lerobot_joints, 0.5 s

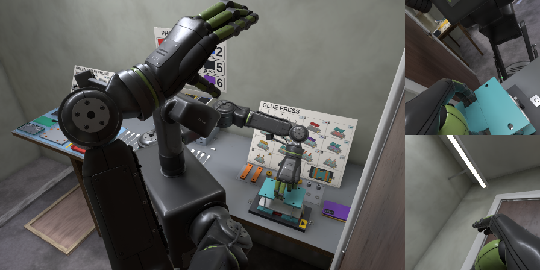R joints 51 140 51 91 -55 74 -139, 57 -200 770, 91 15 -39, 39 4 92, 96, tips 15 -12 123, 21 106 124, 4 106 125, -13 107 122, -28 104 102. L joints 91 15 -99 70 132 -85 -97, 440 7 117, 0 -2 -100, 84 54 -1, 52, tips 16 -11 125, 24 -79 125, 6 -79 125, -10 -42 58, -22 -41 53. Torso joints 445. Base. Camera -182 -570 920, 38 74 -55, 87 -48 -4
{"right_j1.pos": 51.5, "right_j2.pos": 139.6, "right_j3.pos": 51.4, "right_j4.pos": 91.4, "right_j5.pos": -55.3, "right_j6.pos": 73.5, "right_j7.pos": -139.5, "right_grip.pos": 100, "right_thumb_x.pos": 14.9, "right_thumb_y.pos": -12.0, "right_thumb_z.pos": 123.1, "right_index_x.pos": 21.1, "right_index_y.pos": 105.7, "right_index_z.pos": 124.2, "right_middle_x.pos": 3.9, "right_middle_y.pos": 106.3, "right_middle_z.pos": 125.3, "right_ring_x.pos": -12.6, "right_ring_y.pos": 106.7, "right_ring_z.pos": 121.6, "right_little_x.pos": -28.2, "right_little_y.pos": 104.4, "right_little_z.pos": 102.2, "left_j1.pos": 91.5, "left_j2.pos": 14.8, "left_j3.pos": -98.8, "left_j4.pos": 70.0, "left_j5.pos": 131.9, "left_j6.pos": -85.0, "left_j7.pos": -97.0, "left_grip.pos": 55, "left_thumb_x.pos": 15.7, "left_thumb_y.pos": -11.5, "left_thumb_z.pos": 124.7, "left_index_x.pos": 23.5, "left_index_y.pos": -78.9, "left_index_z.pos": 125.4, "left_middle_x.pos": 5.6, "left_middle_y.pos": -78.8, "left_middle_z.pos": 125.5, "left_ring_x.pos": -10.4, "left_ring_y.pos": -41.7, "left_ring_z.pos": 58.4, "left_little_x.pos": -21.8, "left_little_y.pos": -41.1, "left_little_z.pos": 52.8, "t1.pos": 444.8, "forward.pos": 0.0, "left.pos": 0.0, "turn_left.pos": 0.0}

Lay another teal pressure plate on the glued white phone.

{"right_j1.pos": 51.5, "right_j2.pos": 139.6, "right_j3.pos": 51.4, "right_j4.pos": 91.4, "right_j5.pos": -55.3, "right_j6.pos": 73.5, "right_j7.pos": -139.5, "right_grip.pos": 100, "right_thumb_x.pos": 14.9, "right_thumb_y.pos": -12.0, "right_thumb_z.pos": 123.1, "right_index_x.pos": 21.1, "right_index_y.pos": 105.6, "right_index_z.pos": 124.3, "right_middle_x.pos": 3.9, "right_middle_y.pos": 106.3, "right_middle_z.pos": 125.3, "right_ring_x.pos": -12.6, "right_ring_y.pos": 106.7, "right_ring_z.pos": 121.6, "right_little_x.pos": -28.2, "right_little_y.pos": 104.3, "right_little_z.pos": 102.2, "left_j1.pos": 90.3, "left_j2.pos": 14.6, "left_j3.pos": -99.0, "left_j4.pos": 69.7, "left_j5.pos": 131.1, "left_j6.pos": -84.3, "left_j7.pos": -97.5, "left_grip.pos": 40, "left_thumb_x.pos": 15.3, "left_thumb_y.pos": -18.0, "left_thumb_z.pos": 123.7, "left_index_x.pos": 22.9, "left_index_y.pos": -75.2, "left_index_z.pos": 124.9, "left_middle_x.pos": 5.4, "left_middle_y.pos": -75.0, "left_middle_z.pos": 124.7, "left_ring_x.pos": -10.6, "left_ring_y.pos": -41.9, "left_ring_z.pos": 58.3, "left_little_x.pos": -21.2, "left_little_y.pos": -40.3, "left_little_z.pos": 53.2, "t1.pos": 444.9, "forward.pos": -0.1, "left.pos": 0.0, "turn_left.pos": 0.0}
